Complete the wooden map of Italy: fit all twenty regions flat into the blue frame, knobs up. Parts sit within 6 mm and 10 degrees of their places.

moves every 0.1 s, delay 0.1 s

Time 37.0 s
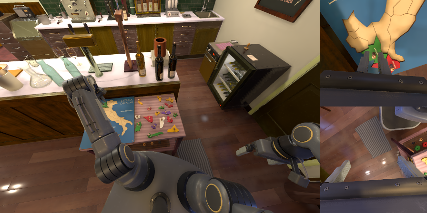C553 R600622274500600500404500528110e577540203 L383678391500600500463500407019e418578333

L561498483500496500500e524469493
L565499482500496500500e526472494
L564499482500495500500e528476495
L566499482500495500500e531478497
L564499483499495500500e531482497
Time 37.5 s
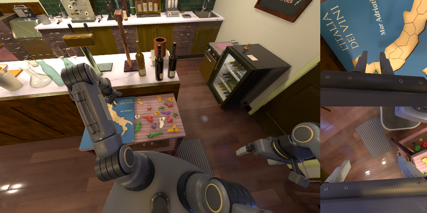C553 R600622274500600500404500528110e577540203 L414677383500600501470501405027e431563330

L564499483499496500500
L563500483500496499500
L565499482500496499500
L565499482500495500500
L565499482500495500500
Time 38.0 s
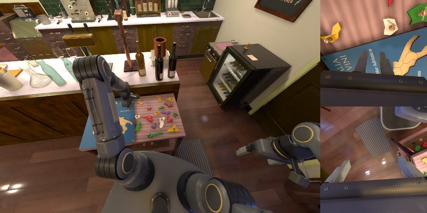C553 R600622274500600500404500528110e577540203 L446677375500600500478500402027e447555328

L564500483500495500500
L563500483500496500500
L564500483500496500500
L565499483500496499500
L564499483500495499500
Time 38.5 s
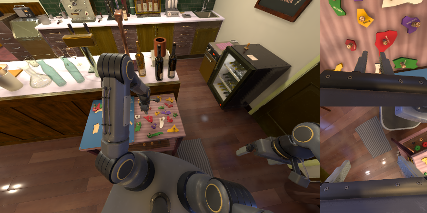C553 R600622274500600500404500528110e577540203 L479677366499600500486500401027e469552326

L564499483500495499500
L563499483500496500500e539504489
L558500484500496500500e535506489
L549503486500497499500e531508491
L534508491500498499500e524510495
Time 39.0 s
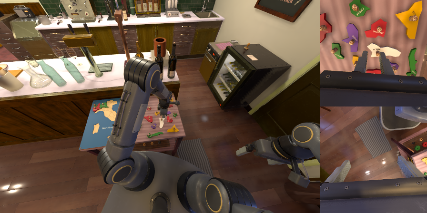C553 R599622274500600500404500528110e576540203 L511677358499600500494500400027e490553320

L520510495500498499500
L508510497
L502507498
hold
hold
